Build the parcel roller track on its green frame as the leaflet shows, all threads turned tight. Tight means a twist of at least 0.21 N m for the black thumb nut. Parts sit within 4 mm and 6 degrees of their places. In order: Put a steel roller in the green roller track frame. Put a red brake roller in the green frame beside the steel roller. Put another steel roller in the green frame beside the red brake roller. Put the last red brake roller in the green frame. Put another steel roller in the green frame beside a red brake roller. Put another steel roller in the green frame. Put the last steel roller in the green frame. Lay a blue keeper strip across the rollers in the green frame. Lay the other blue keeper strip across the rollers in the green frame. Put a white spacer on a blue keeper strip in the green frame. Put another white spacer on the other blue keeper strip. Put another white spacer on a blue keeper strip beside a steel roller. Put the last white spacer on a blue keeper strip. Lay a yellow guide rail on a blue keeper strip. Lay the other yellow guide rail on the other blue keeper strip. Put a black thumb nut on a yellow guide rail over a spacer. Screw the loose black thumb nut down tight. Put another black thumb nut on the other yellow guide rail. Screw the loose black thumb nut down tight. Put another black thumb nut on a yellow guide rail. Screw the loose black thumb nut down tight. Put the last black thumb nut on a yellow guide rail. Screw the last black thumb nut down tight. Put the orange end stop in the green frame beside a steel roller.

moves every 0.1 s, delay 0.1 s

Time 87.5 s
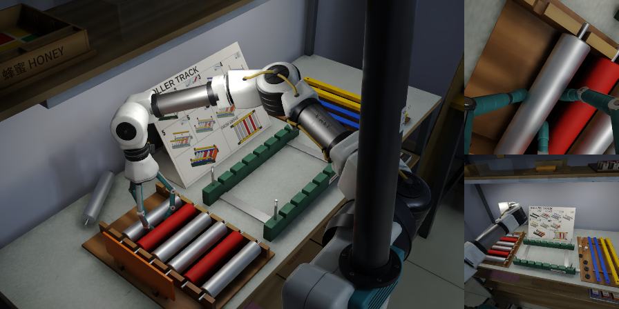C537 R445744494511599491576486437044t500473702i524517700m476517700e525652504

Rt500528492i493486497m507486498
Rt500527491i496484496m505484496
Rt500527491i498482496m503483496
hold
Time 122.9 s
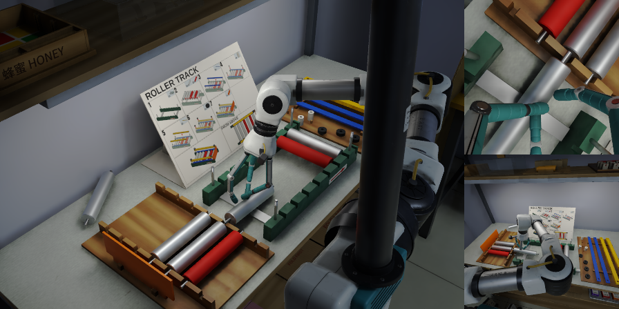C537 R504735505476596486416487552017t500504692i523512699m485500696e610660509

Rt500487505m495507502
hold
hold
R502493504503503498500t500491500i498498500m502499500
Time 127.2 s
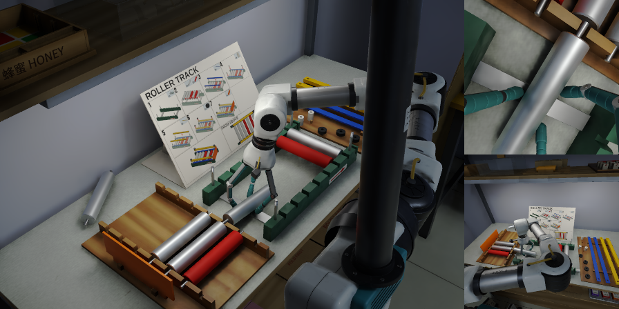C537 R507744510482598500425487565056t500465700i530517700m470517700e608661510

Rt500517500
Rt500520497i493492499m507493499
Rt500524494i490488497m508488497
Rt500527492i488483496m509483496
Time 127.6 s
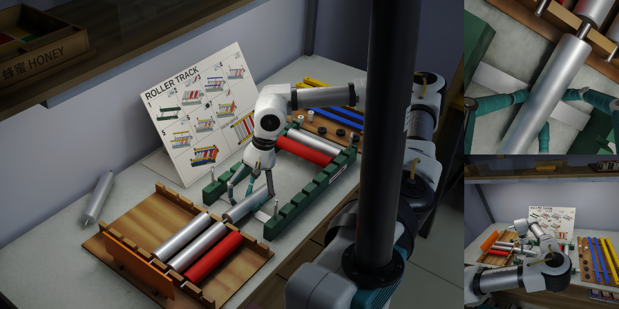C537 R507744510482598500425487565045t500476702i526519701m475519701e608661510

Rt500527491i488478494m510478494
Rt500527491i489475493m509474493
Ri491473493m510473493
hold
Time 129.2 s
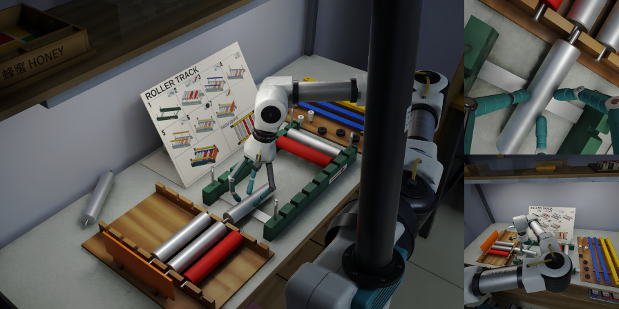C537 R507738510482598500425486564033t500476702i522511699m482510698e608660509

Rt500526490i502504500m492491502
Rt500505498i502498500m491517506
Rt500481507i500497500m493523505
Ri499493500m486530506
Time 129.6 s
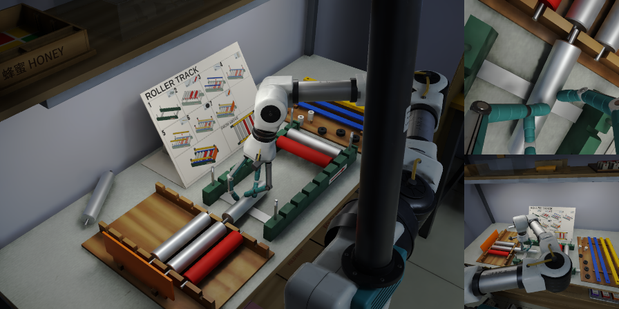C537 R507738510482598500425486564023t500506691i524517699m483492695e609660509

Ri498488500m485531506
Ri496484499m485531503
Ri495481498m486526502
Ri495482497m494506501
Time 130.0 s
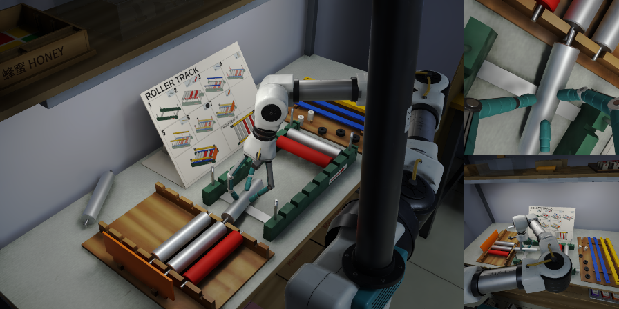C537 R506737510481598500425485564040t500485699i524514700m473526700e609660509

Ri497493500m505484500
Ri500511504m509478500
Ri504525506m509484499
Ri511529506m505492499
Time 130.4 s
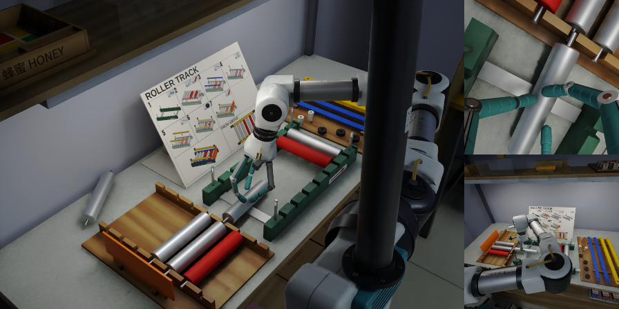C537 R507738510481598499425486564034t500485699i519496696m472521700e609660509

Ri515531504m506486498
Ri514526501m505480497
Ri498497499m503478498
Ri492483498m502481500
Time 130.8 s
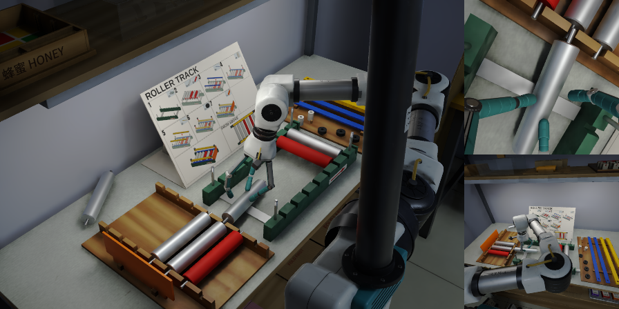C537 R507737511481598501425485564045t500485699i533534701m478512698e609660509

Ri491481499m501498505
Ri495490499m502516506
Rm493526507
R498504498m485531506
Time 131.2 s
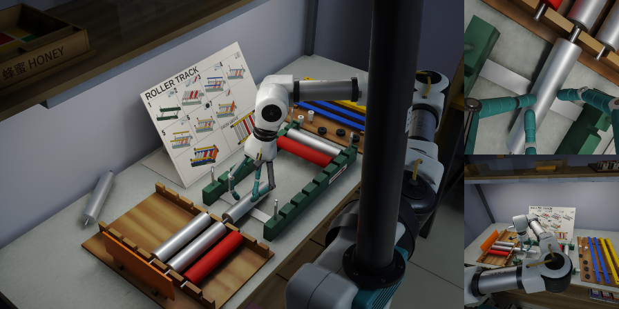C537 R507737510482598500425486564028t500485699i524515700m482495697e609660509

Rm485531504
Ri499499500m482526503
Ri499496500m481511501
Ri499492501m500486499
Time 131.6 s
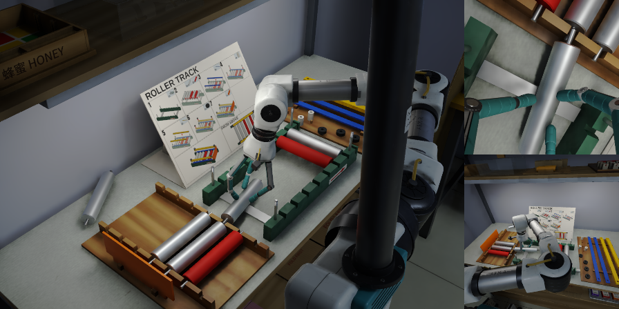C537 R506738510481598500425485564047t500485699i524517699m470535702e608660509

Ri498489501m509479498
Ri498486501m512483498
Rm517477495
Ri500498502m516477494
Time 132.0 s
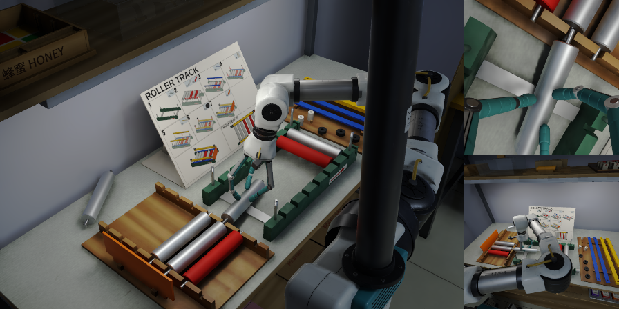C537 R506737510481598500425485564035t500485699i522507699m472519700e609660509

Ri503510504m515479495
Ri505519503m500501501
Ri508525503m492513504
Ri509522501m490515504
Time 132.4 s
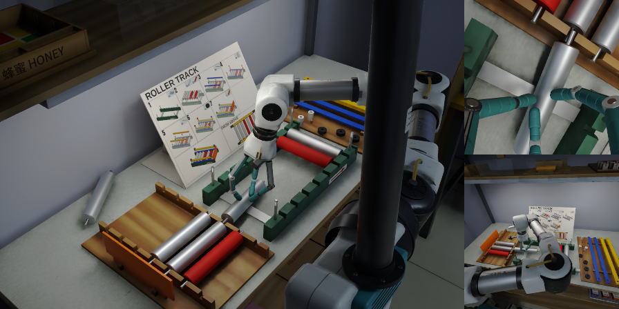C537 R506737510481598499425486564022t500485699i522513700m488497695e609660509

Ri504504499m493509502
Ri498488498m495506501
R500496498t500487500i495482498m495505501
R500491499t500481500i499488499m491508501
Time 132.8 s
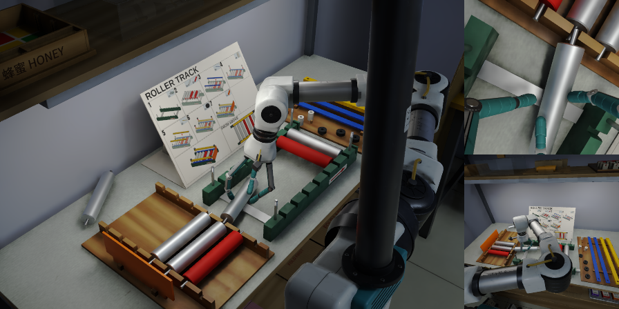C537 R507739510482598500425486564041t500485699i529529700m478511699e609660509

R499488499500498499500m490510501
R496488500500495499500i502493500m491508501
R492490502501491500500i502499500m498501500
R489493503501489500500i501501500m502498500
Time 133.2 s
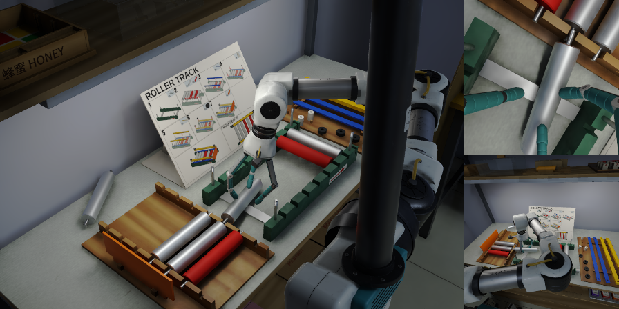C537 R506736510482598499423487563057t500466699i529516699m468520700e608660510

R489496503501487500500m503497500
R488497504501487499500
R488497503501487499500
R489497503501489499500
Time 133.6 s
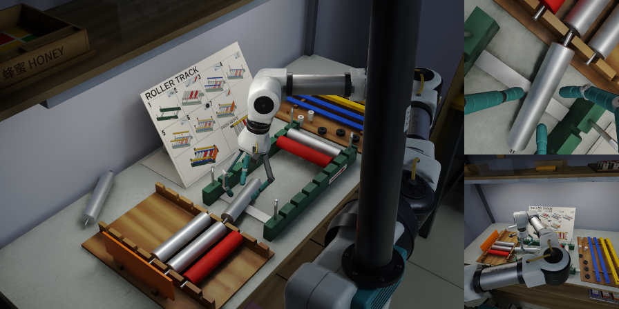C537 R503734512483598498415486551056t500466699i530517699m470517700e604659511

R492497502501491500500
hold
hold
hold
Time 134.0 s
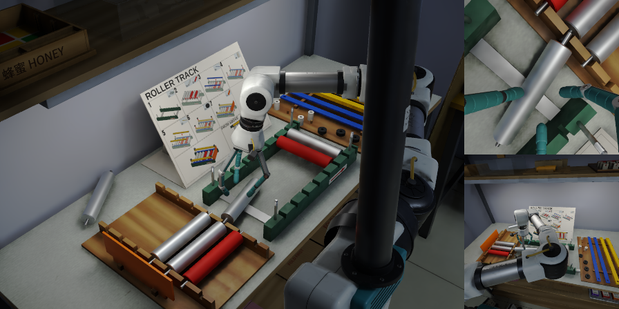C537 R500734513484599497410487542056t500466699i530517699m470517700e601658512

hold
R504506499500502500500
R507513501500504500500
R507519501500504500500
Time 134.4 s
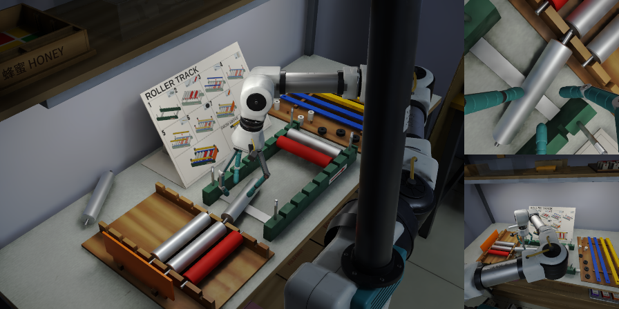C537 R500735513484599497410486542056t500466699i530517699m470517700e601658512

R504520500500503500500
R500519499
R498517498
R498511498
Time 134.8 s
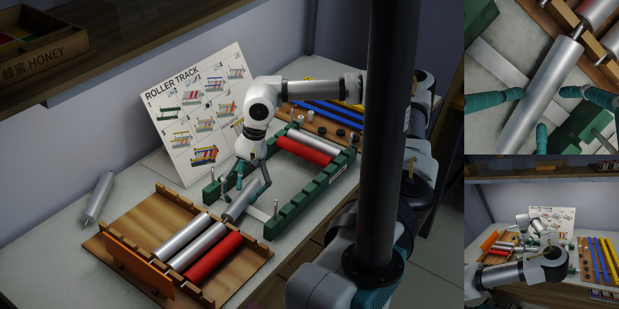C537 R501742514484599497412487545056t500466699i530517699m470517700e602660512

hold
hold
hold
hold
Rt500514500
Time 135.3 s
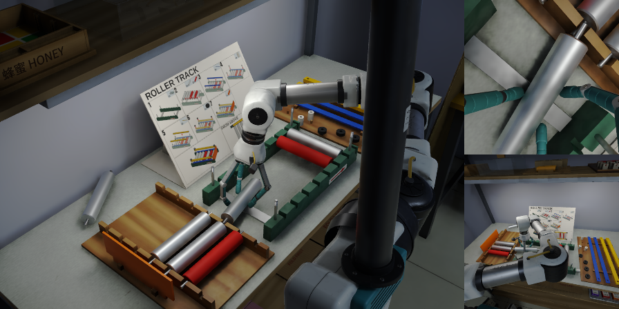C537 R501744514484599497412486545056t500466699i530517699m470517700e601661512

hold
Rt500516500
Rt500518499
Rt500520497i499499500
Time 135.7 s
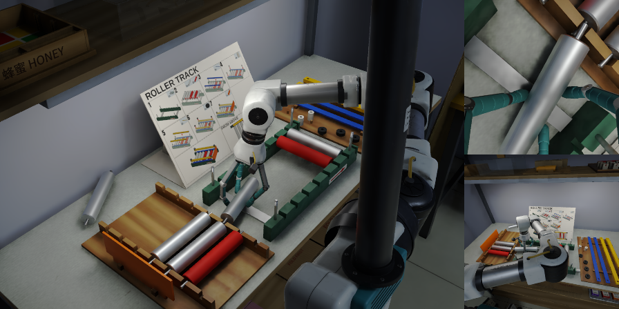C537 R501744514484599497412487545052t500475701i530519700m470521700e601661512

Rt500523494
Rt500523492
Rt500519493
Rt500516493i499496500
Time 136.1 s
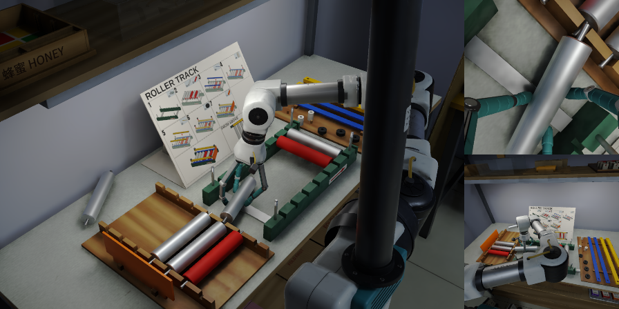C537 R501744514484599497412487545052t500481701i531523700m471527700e601661512

hold
R500498499
hold
hold
R500494499501500500500
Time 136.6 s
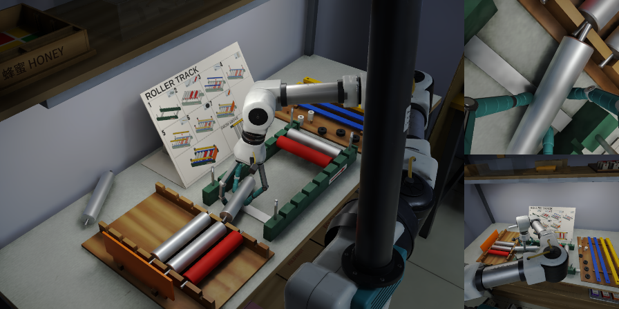C537 R501744514484599497412486545052t500481699i531524700m471528700e601661512

R500490499501498500500
R500485499
R500482498e503494499
R500479498
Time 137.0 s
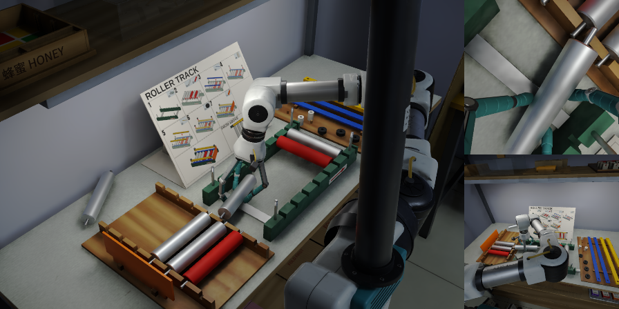C537 R501741514484599498411486543053t500482699i530526700m469527700e602661512

R500480498500501500500
R500486498
hold
hold
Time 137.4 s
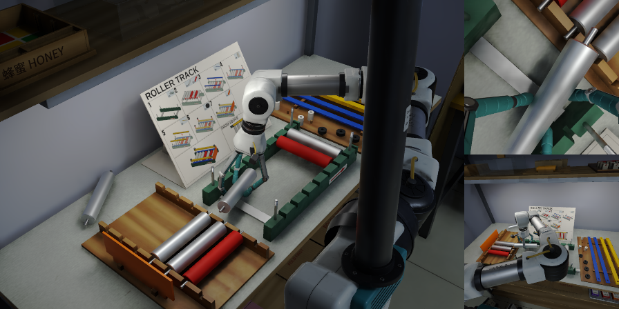C537 R501736514483599498411486544053t500482699i530526700m469527700e602659512

hold
R501488499
R501477499500501500500
R504463502500505499500
R508456506499511498500
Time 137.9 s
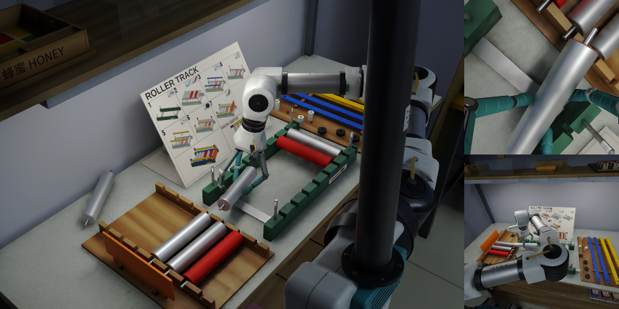C537 R501733514484599498411486544053t500482699i530526700m469527700e602658512

R515460513498520497500
R521472519498528495500
R524485522498533494500
R525493523498535494500
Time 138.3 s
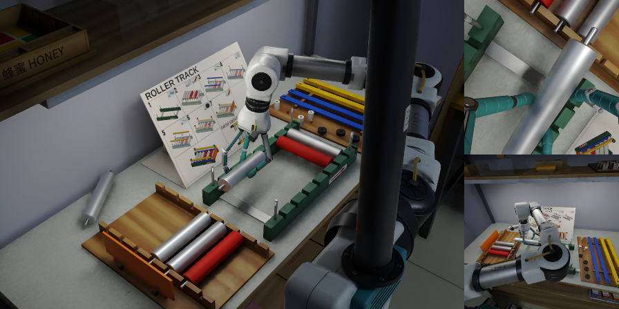C537 R506721518486599499421490560053t500482699i530526700m469527700e604656511

R525497523499535494500e511499497
R525498523499535494500e510500497
R525499523500534495500e509500498
R525499523501535495500e508502497
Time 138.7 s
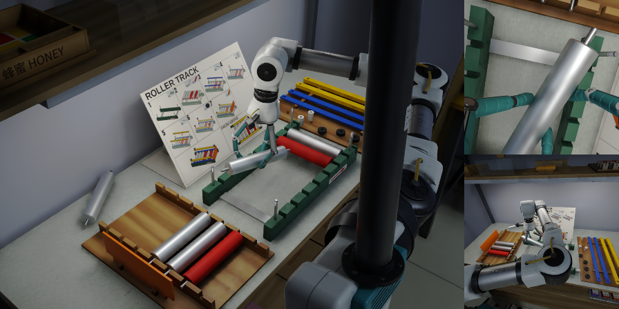C537 R515720526493600501451496587053t500482699i530526700m469527700e607656510

R525499523502535495500e508502497
R526499523502535495500e507502498
R525499523503534495500e506501498
R525499523503534495500
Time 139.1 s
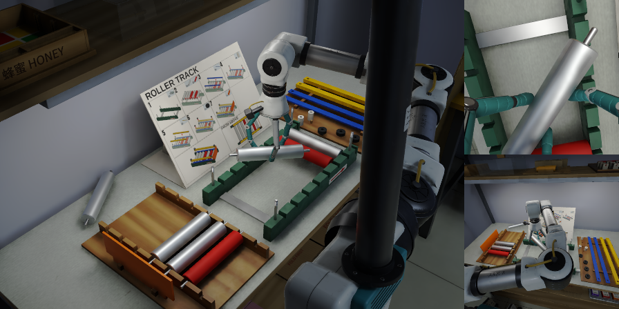C537 R524721535500600503490497599053t500482699i530526700m469527700e609656509

R525498523504535496500
R525499522504535496500
R525500523505534496500
R523503521505532496500
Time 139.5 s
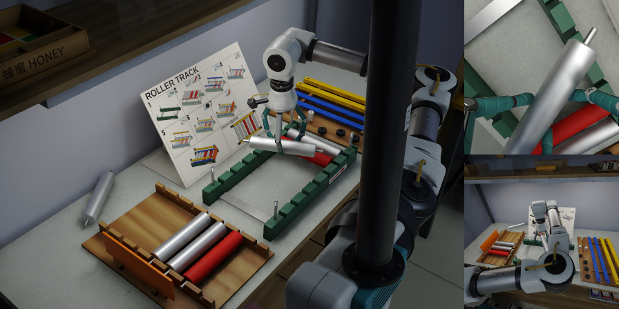C537 R533721543507600505530493595053t500482699i530526700m469527700e611657508

R520513518505528497500
R516523513504522498500
R510527508503514498500
R505522503
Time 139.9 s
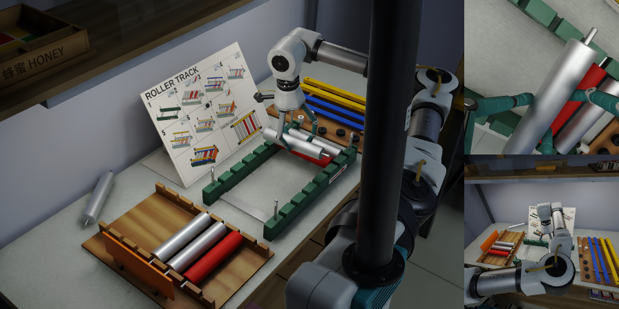C537 R540725550512599507559487579053t500482699i530526700m469527700e612658508

R501513500
hold
hold
hold
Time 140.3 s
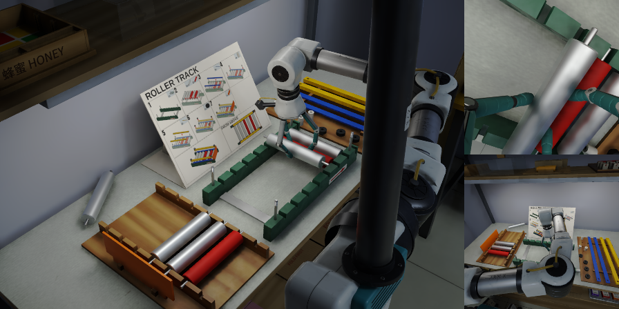C537 R542732551514599507564485576053t500482699i530526700m469527700e612659508

R500498498
hold
R500499498500500501500
R500500497
R501503497
R501505497500500501500
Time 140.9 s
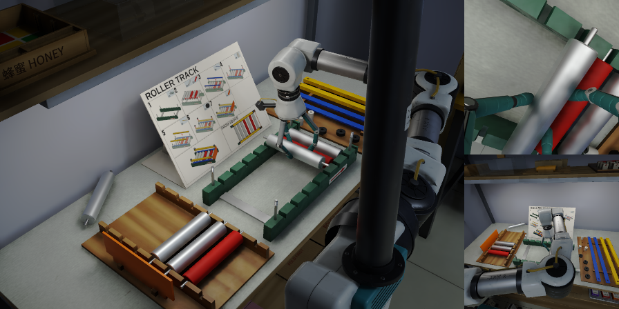C537 R542732551513599507564486576053t500482699i530526700m469527700e613659507

R500509498
R500512499
R500515499
R500516499
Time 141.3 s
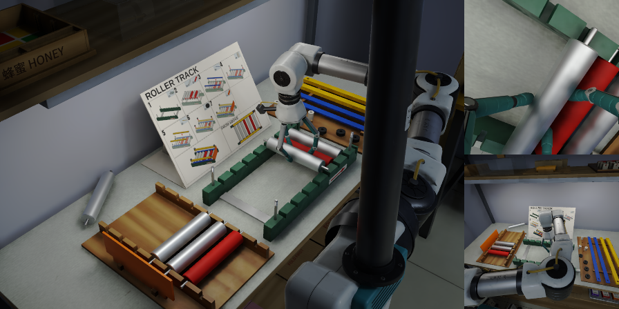C537 R542736551513599507564487576053t500482699i530526700m469527700e613660507

R500513498
R500507498
hold
hold
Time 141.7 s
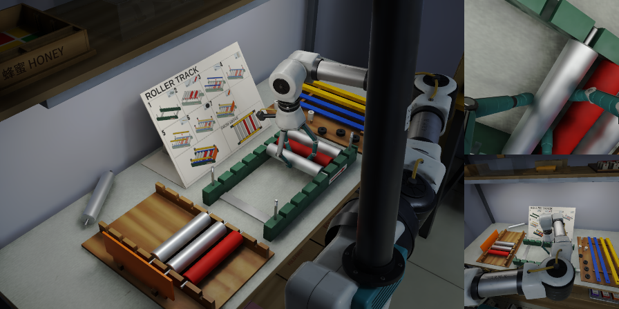C537 R542741551513599507564487576053t500482699i530526700m469527700e613661507

hold
R500498498t500499501i500496500m500495500
Rt500501500i501500500m501500500
Rt500500499i501501500m499501500
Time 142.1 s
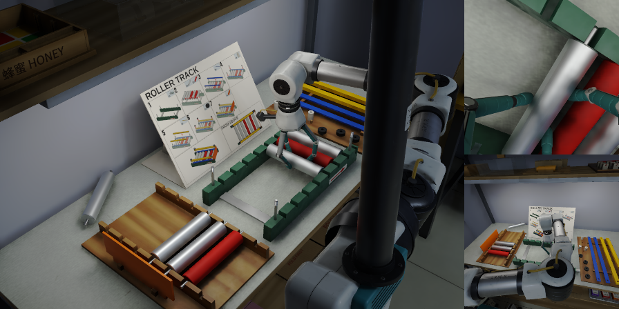C537 R542741551513599507564487576054t500480699i530526700m469527700e613661507

Rt500500499i502501500m498501500
Rt500498500i503501500m497501500
Rt500498500i503501500m496501500
Rt500489501i507499500m493499500
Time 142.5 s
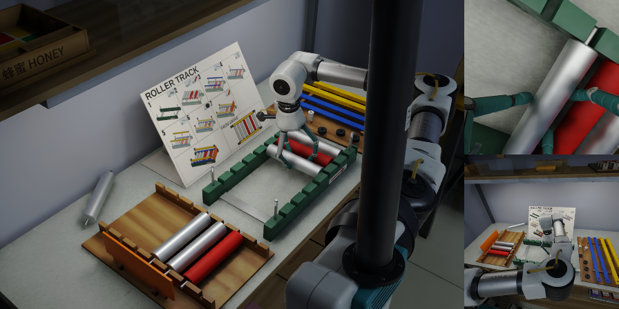C537 R542741551513599507564487576058t500479699i532528700m468529700e613661507

R500499499t500485501i506497500m494496500
Ri504496499m496496499
Ri502495499m497494499
R500498499i502495499m498494499
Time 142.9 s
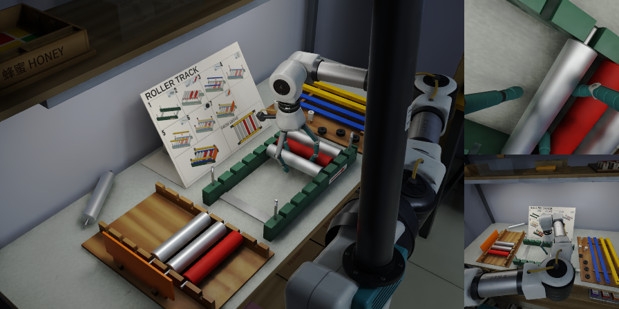C537 R542741551513599507564487576073t500464700i538526700m462527700e613661507

R501498500m498494500
R502498501i502495500m498494500
R503498501m498494500
R503498502
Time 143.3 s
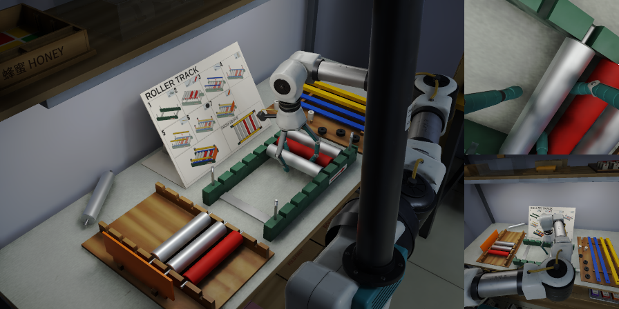C537 R542741552513599507564487576072t500464700i540522699m460523700e613661507

R503498502
R503498502i499500500
Ri498501500
Ri497501500m502502500
